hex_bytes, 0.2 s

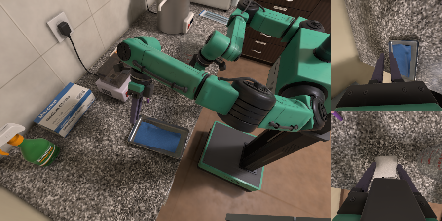R 103 586 522, -32 94 12, 33 -1 94, 62. L -105 498 269, -23 86 -46, 29 51 81, 14. Camera 1485, 0 86 52, 100 0 0

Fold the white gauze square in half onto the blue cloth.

7C37EC8B28117FD7F73B2800800800800800800D3F
